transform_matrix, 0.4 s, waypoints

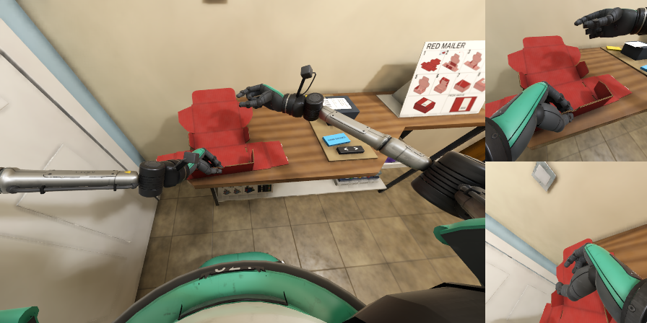R 586 -53 1015, -8 98 -17, 100 8 -3, 22, tips 15 21 124, 15 72 125, 6 43 75, -10 40 66, -21 39 60. L 417 40 873, 2 -62 -79, -100 -1 -3, 0, tips 16 -38 124, 21 -50 125, 5 -52 125, -13 -52 122, -28 -49 109. Base. Head -6 49. Camera 112 -7 1327, 58 -6 -81, -10 -100 1
right matrix: 0.014 0.997 -0.081 0.586 0.168 0.077 0.983 -0.053 0.986 -0.028 -0.167 1.015; gripper: 0.022; thumb: 0.015 0.021 0.124; index: 0.015 0.072 0.125; middle: 0.006 0.043 0.075; ring: -0.010 0.040 0.066; little: -0.021 0.039 0.060
left matrix: -0.011 -1.000 0.023 0.417 -0.787 -0.006 -0.617 0.040 0.617 -0.025 -0.787 0.873; gripper: 0.000; thumb: 0.016 -0.038 0.124; index: 0.021 -0.050 0.125; middle: 0.005 -0.052 0.125; ring: -0.013 -0.052 0.122; little: -0.028 -0.049 0.109
base: 0.000 0.000 0.000
head: -0.098 0.861

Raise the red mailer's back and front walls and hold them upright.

right matrix: 0.289 0.940 -0.180 0.587 0.094 0.159 0.983 -0.070 0.953 -0.301 -0.042 1.011; gripper: 0.023; thumb: 0.015 0.020 0.125; ring: -0.011 0.040 0.066
left matrix: -0.002 -1.000 0.021 0.417 -0.788 -0.011 -0.616 0.040 0.616 -0.018 -0.787 0.869; thumb: 0.017 -0.066 0.110; index: 0.019 -0.032 0.116; middle: 0.005 -0.050 0.124; ring: -0.012 -0.049 0.120; little: -0.026 -0.047 0.108
